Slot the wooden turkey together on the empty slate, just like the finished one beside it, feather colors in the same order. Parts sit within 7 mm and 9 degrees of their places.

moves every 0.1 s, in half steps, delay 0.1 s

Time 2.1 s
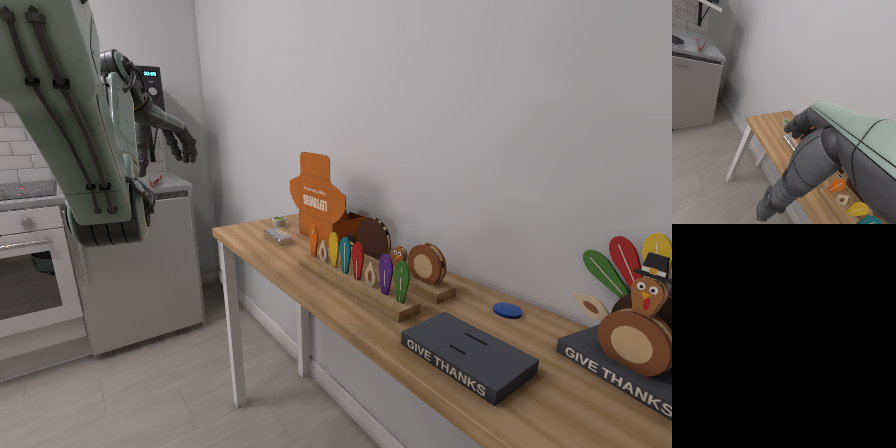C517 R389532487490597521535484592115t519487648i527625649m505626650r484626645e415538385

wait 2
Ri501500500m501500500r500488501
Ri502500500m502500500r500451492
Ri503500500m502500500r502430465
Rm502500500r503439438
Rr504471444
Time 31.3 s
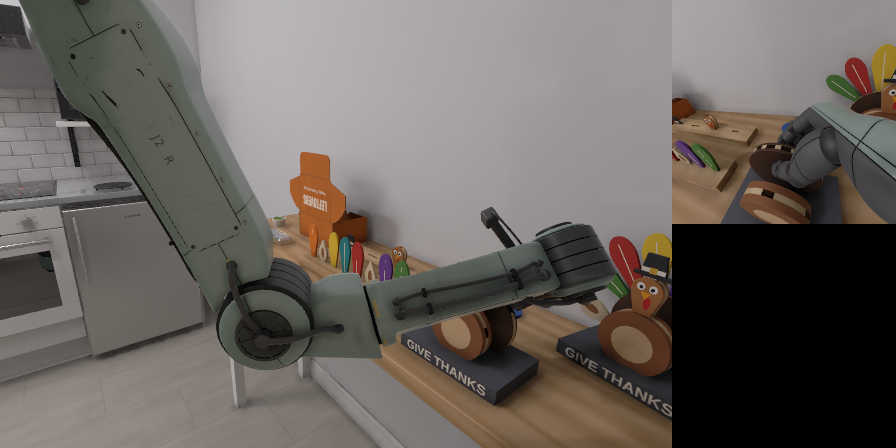C517 R567581398461573555582500558012t519540649i530570650m508570650r486552567e482555341

Rt500499500i499500500m499500500
R500500500i500501500m500501500
Rt500499500i500501500m500501500
Rt500499500i500501500m500501500
Rt500497500i500503500m500503500
Rt500494500i500506500m500507500r500498503
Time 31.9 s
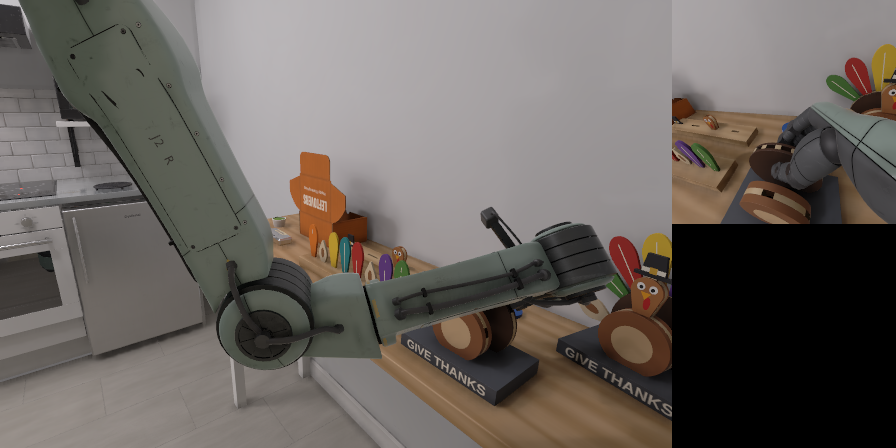C517 R567581398461573555582500558016t519537649i531572650m508572650r486552567e482555341

Rt500496500i500506500r500497507
Rr500496506
Rr500498509
Rt500501500r500499508
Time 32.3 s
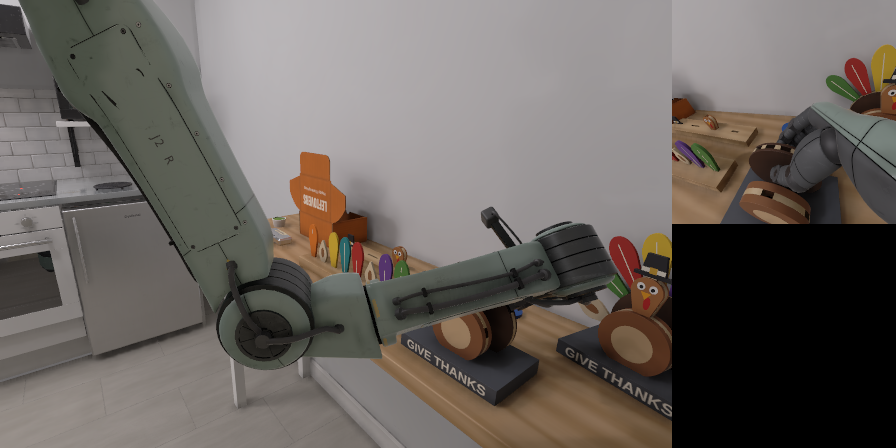C517 R567581398461574555582500558027t519533649i530578650m508579650r487549573e482555341

R498500502r500501508
R500488500r500501507
R502470498
R506450495r500500501
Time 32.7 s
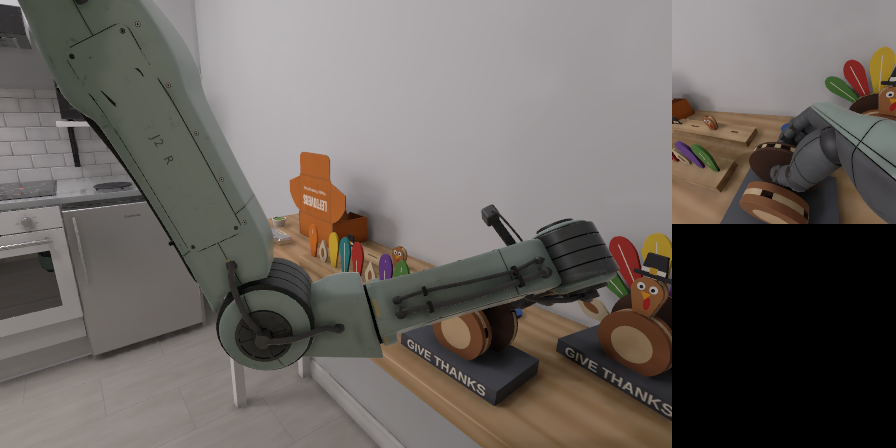C517 R567579397461574555582500558026t519534649i530578650m508579650r487549581e483555341

R504440500498498498500r500500497
R495436527491498493500
R486438558483500490500
R478452579476500484500
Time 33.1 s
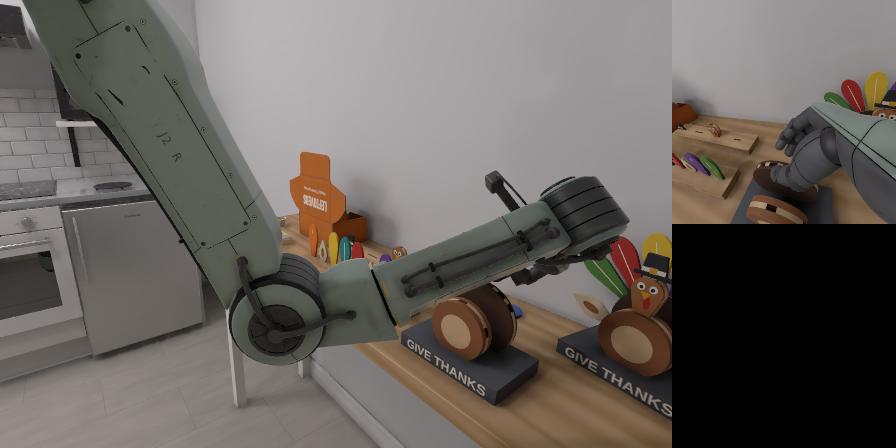C517 R568567399463576553581499558026t519534649i530578650m508579650r487549581e485554342

R473466587472500481500
R471478590470500479500
R473484587470500479500
R473490589472500479500
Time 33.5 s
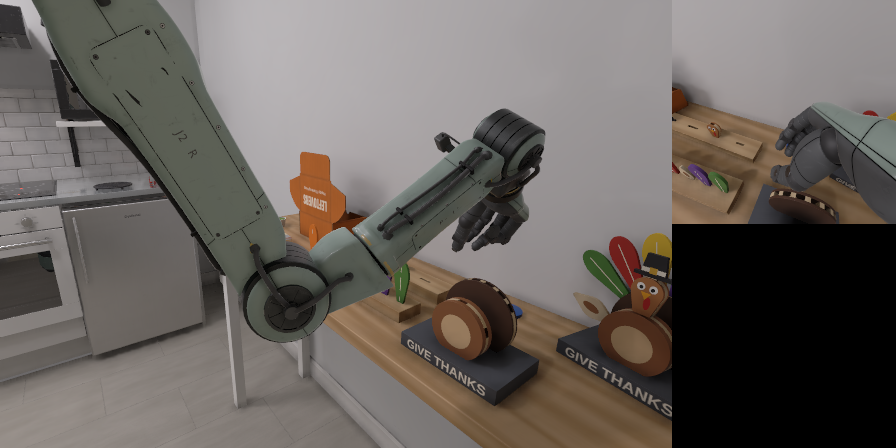C517 R562559419476591533582501558026t519534649i530578650m508579650r487549580e484553355

R472496592472500479500
R472502592470500479500
R472504592470500479500
R471508590472500479500
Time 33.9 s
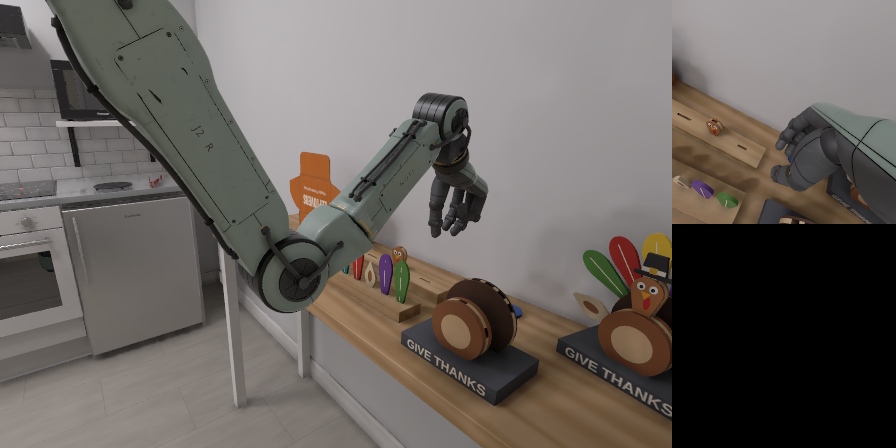C517 R557559435490599514582501558026t519534649i530578650m508579650r487549580e483551366

R471512590472500479500
R471516590470500479500
R471518590469500477500
R473524587471500477500
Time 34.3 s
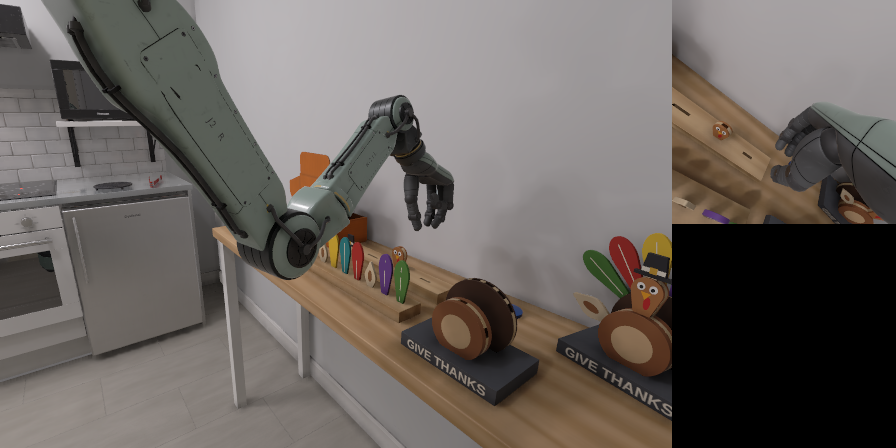C517 R551562454505599490582501557026t519534649i530578650m508579650r487549580e479547381

R475528583472500479500
R478532575474500481500
R481532566476500482500
R482534558480500484500
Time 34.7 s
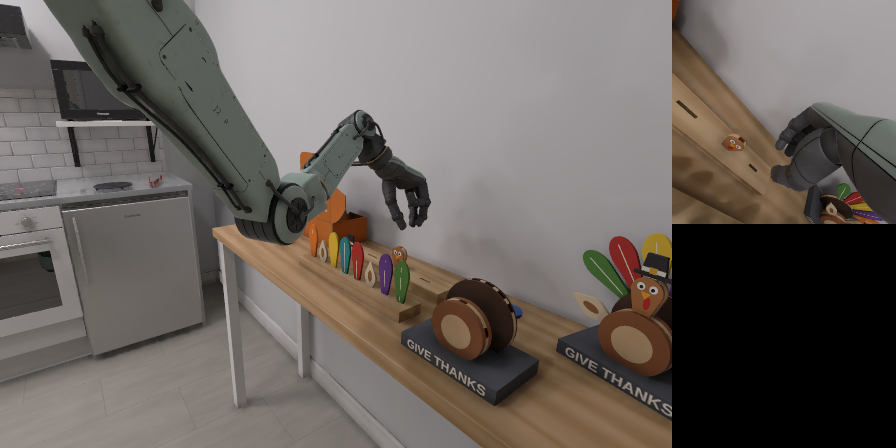C517 R545568474522592467582501557026t519534649i530578650m508579650r487549580e473537400

R487536546485500488500
R490540537487498491500
R494540535489498491500
R496542523491500495500
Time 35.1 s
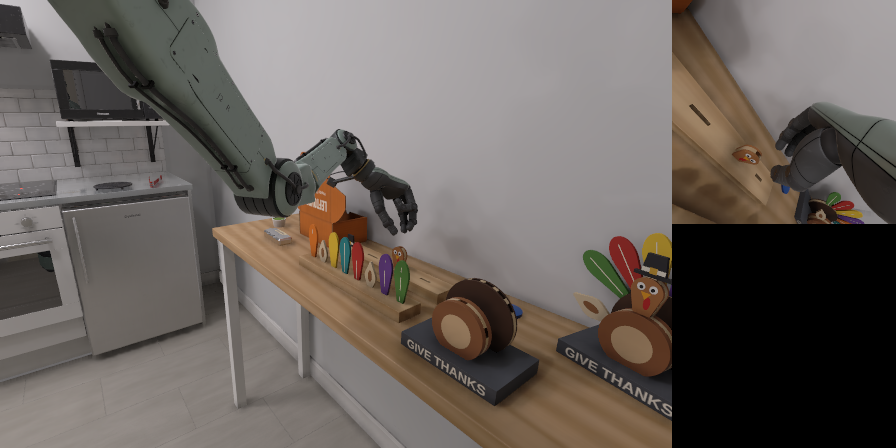C517 R543575483530585456582500557026t519534649i530578650m508579650r487549580e472532408

R499542512496500498500
R500528504
hold
R500500498502500500500
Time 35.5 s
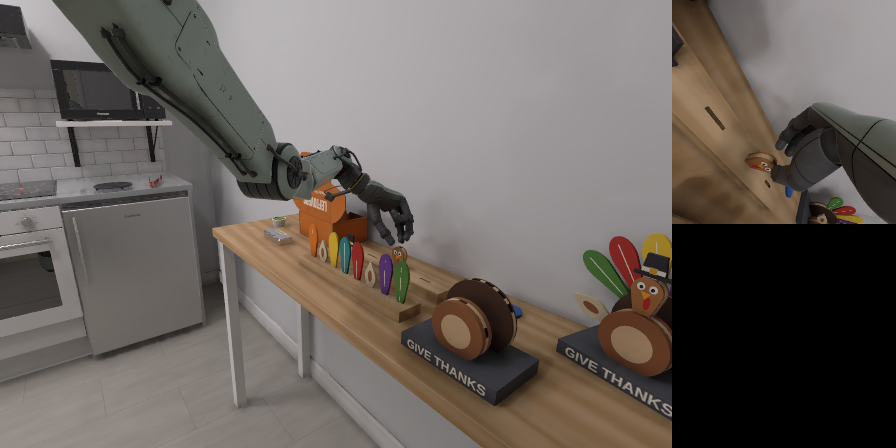C517 R542583486532582452582501557026t519534649i530578650m508579650r487549580e472527412

hold
hold
R504508498
R505520491
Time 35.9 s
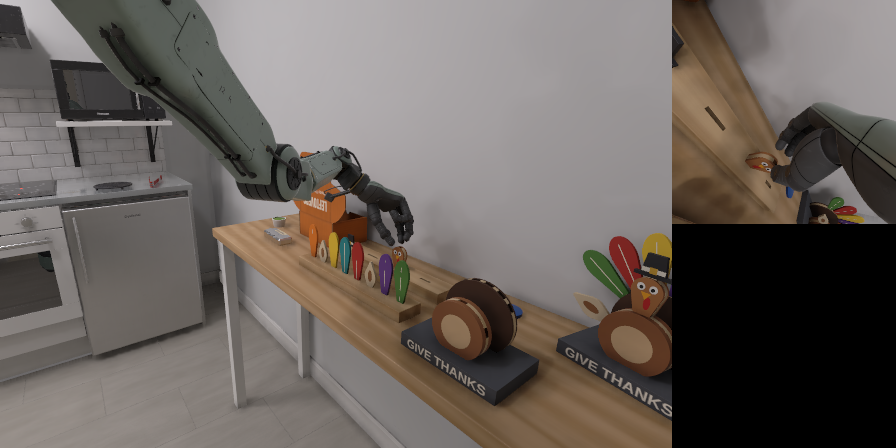C517 R542583486532582453582500557026t519534649i530578650m508579650r487549580e471527412

R505530489
R505534489
R505532491
R503526494
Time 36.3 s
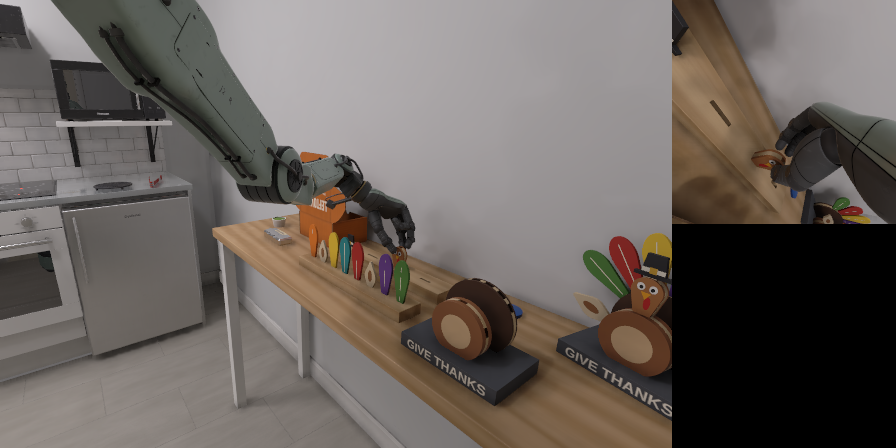C517 R544588484532582453582500557026t519534649i530578650m508579650r487549580e472528411

R502512496
R502504498
hold
Rt500503500i500499500m500498500
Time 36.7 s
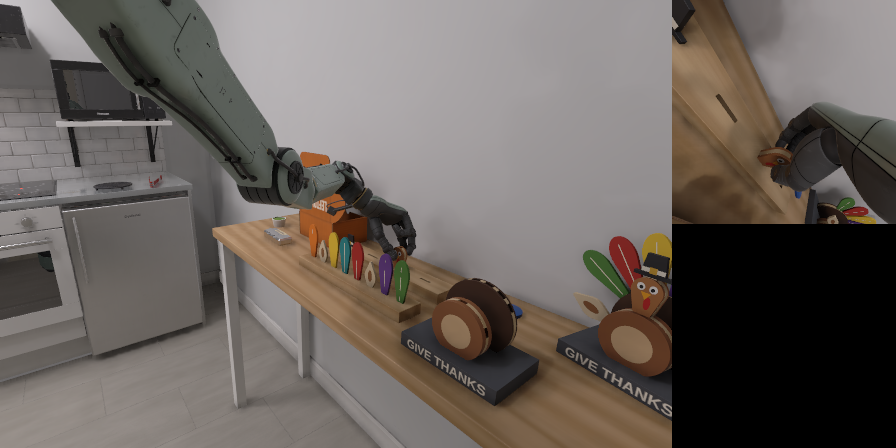C517 R544592483532582453582500557026t519534649i530578650m508579650r487549580e472528411

Rt500506500i500496500m500494500
hold
Rt500506500i500495500m500494500
Rt500505500i500495500m500494500
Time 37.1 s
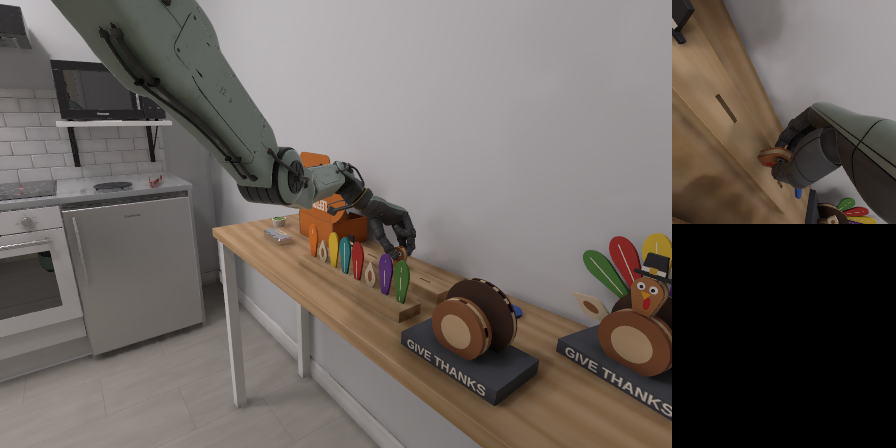C517 R544592483532582453582500557016t519539649i530575650m508574650r487549580e472528411

Rt500501499i500495500m500497499
Rt500500499i500495500m500500499
R500500500t501506498i500499499m500497498r500500499
Rt501512498i500499499m500496499r500500497
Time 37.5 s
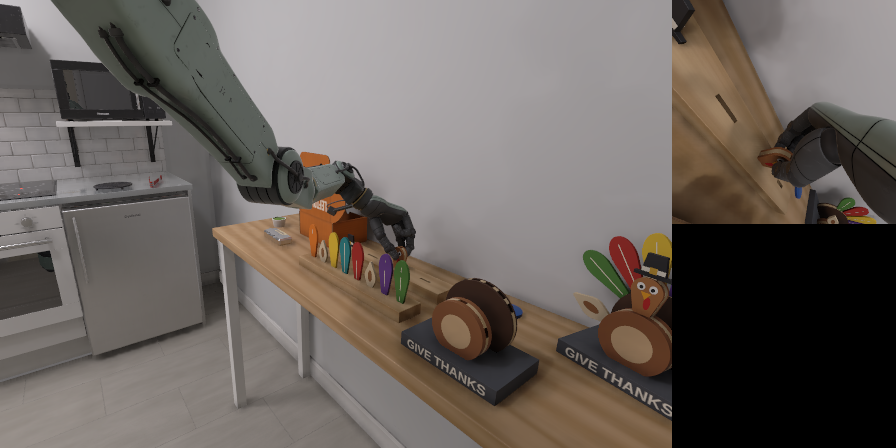C517 R544592483532582453582500557014t519538649i531571650m508572650r487549580e472528411

Rt501515496i499498498m500494498r500500496
Rt501512497i499496499
Ri499495498m500493497r500500496
hold
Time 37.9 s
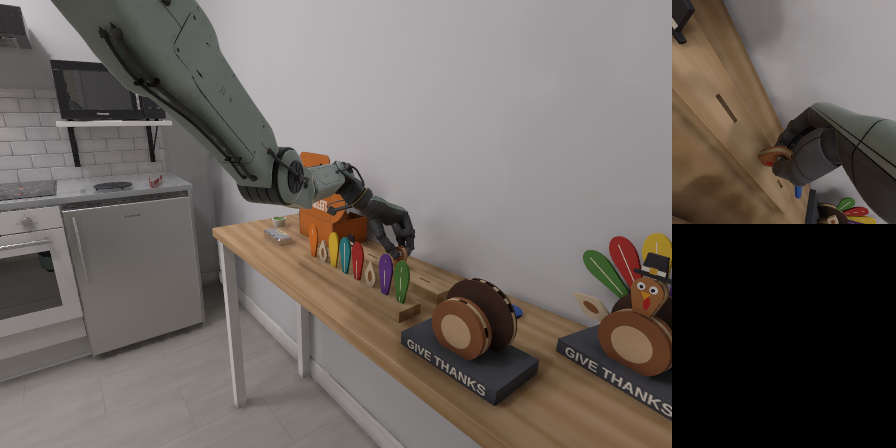C517 R544592483532582453582500557012t519542649i531572650m508572650r487549577e472528411

Rr500500497
Rr500501497
R500496500
R500484500r500501497
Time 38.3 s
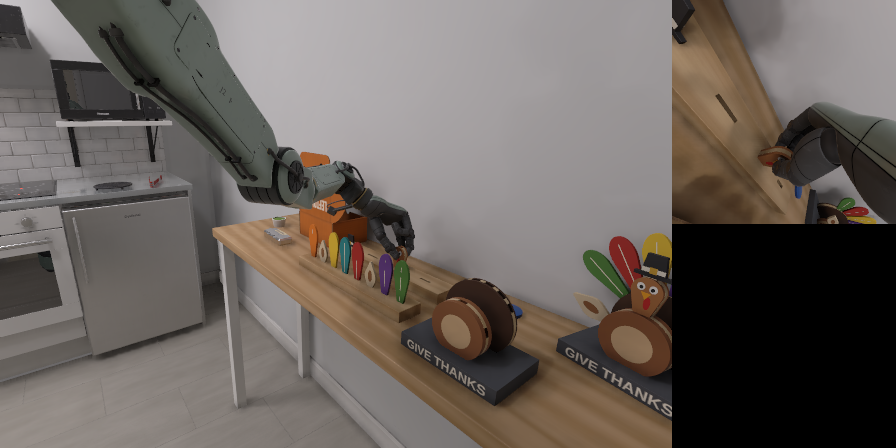C517 R544592483532582453582500557011t520542649i531572650m509572650r487549573e472528411

R500470500
R500460498r500501497
R501454494
R504450477
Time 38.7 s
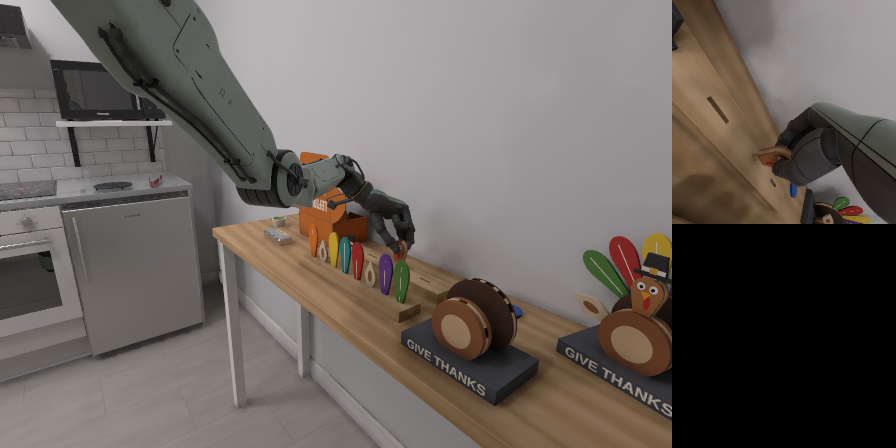C517 R544586483532582453582500557011t520542649i531572650m509572650r487550570e472529410

R507448457r500501499
R509452437
R510456425500500498500
R511462416
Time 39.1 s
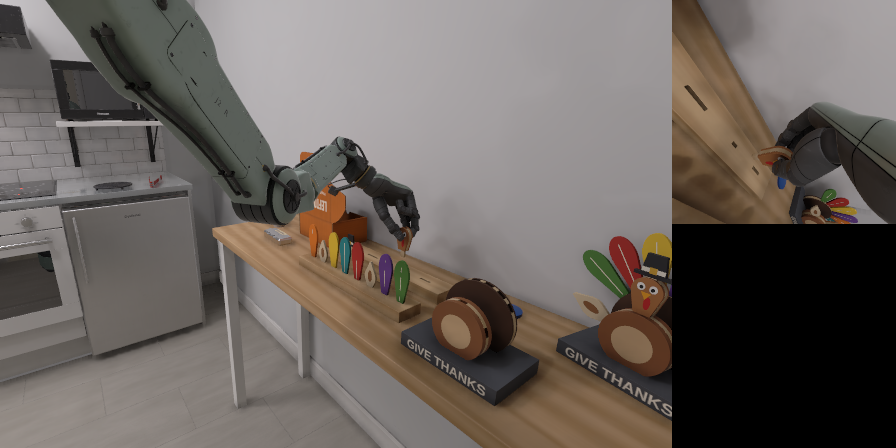C517 R546574472533582454582500557011t520542649i531572650m509572650r487552568e471539399

R512464406
R514466402
R513468398
R511470398498500500500
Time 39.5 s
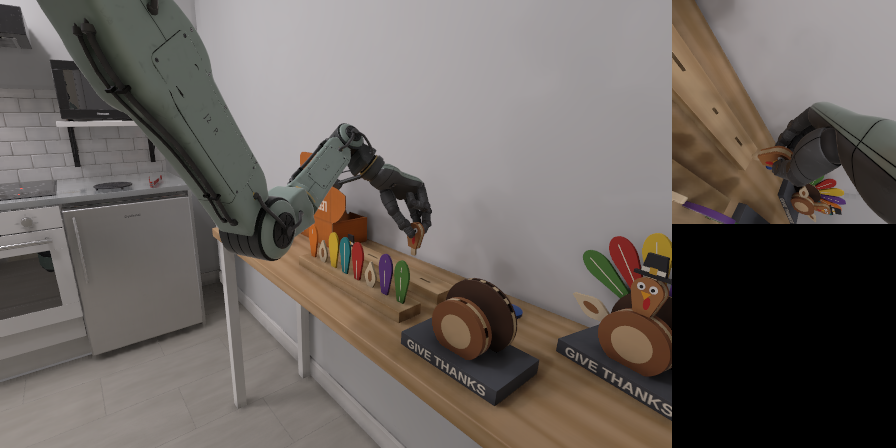C517 R549566452534582454582499558011t520542649i531572649m509572650r487552568e469548385

R511470398
R511468398
R511468398500500498500
R511470398
